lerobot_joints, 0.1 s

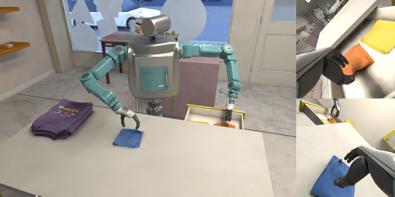R joints 68 46 -66 90 93 -58 -40, 526 -168 868, 1 5 -100, 29 96 5, 69, tips 15 6 124, 21 90 125, 4 89 125. L joints -68 79 37 101 108 -18 -41, 350 495 772, 0 0 -100, -93 36 0, 40, tips 15 -19 124, 21 -74 126, 4 -74 126. Torso joints 277. Base. Camera 1570 -64 1618, -88 1 -48, 3 100 -4
{"right_j1.pos": 67.6, "right_j2.pos": 45.7, "right_j3.pos": -66.2, "right_j4.pos": 89.8, "right_j5.pos": 93.5, "right_j6.pos": -58.3, "right_j7.pos": -40.5, "right_grip.pos": 72, "right_thumb_x.pos": 15.3, "right_thumb_y.pos": 5.5, "right_thumb_z.pos": 124.2, "right_index_x.pos": 21.1, "right_index_y.pos": 89.7, "right_index_z.pos": 125.4, "right_middle_x.pos": 4.2, "right_middle_y.pos": 88.6, "right_middle_z.pos": 125.3, "left_j1.pos": -67.5, "left_j2.pos": 79.1, "left_j3.pos": 36.8, "left_j4.pos": 101.2, "left_j5.pos": 108.3, "left_j6.pos": -18.4, "left_j7.pos": -41.5, "left_grip.pos": 42, "left_thumb_x.pos": 15.4, "left_thumb_y.pos": -19.1, "left_thumb_z.pos": 124.4, "left_index_x.pos": 21.4, "left_index_y.pos": -74.1, "left_index_z.pos": 125.5, "left_middle_x.pos": 3.6, "left_middle_y.pos": -73.9, "left_middle_z.pos": 125.6, "t1.pos": 277.1, "forward.pos": 0.0, "left.pos": 0.0, "turn_left.pos": 0.0}

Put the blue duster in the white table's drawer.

{"right_j1.pos": 67.4, "right_j2.pos": 45.0, "right_j3.pos": -66.0, "right_j4.pos": 88.7, "right_j5.pos": 94.2, "right_j6.pos": -58.3, "right_j7.pos": -41.8, "right_grip.pos": 62, "right_thumb_x.pos": 15.3, "right_thumb_y.pos": 10.5, "right_thumb_z.pos": 124.2, "right_index_x.pos": 21.1, "right_index_y.pos": 84.7, "right_index_z.pos": 125.4, "right_middle_x.pos": 4.2, "right_middle_y.pos": 83.7, "right_middle_z.pos": 125.3, "left_j1.pos": -67.5, "left_j2.pos": 79.0, "left_j3.pos": 36.8, "left_j4.pos": 101.1, "left_j5.pos": 108.3, "left_j6.pos": -18.4, "left_j7.pos": -41.5, "left_grip.pos": 42, "left_thumb_x.pos": 15.5, "left_thumb_y.pos": -18.8, "left_thumb_z.pos": 124.4, "left_index_x.pos": 21.3, "left_index_y.pos": -74.2, "left_index_z.pos": 125.5, "left_middle_x.pos": 3.7, "left_middle_y.pos": -74.0, "left_middle_z.pos": 125.5, "t1.pos": 277.0, "forward.pos": 0.0, "left.pos": 0.0, "turn_left.pos": 0.0}
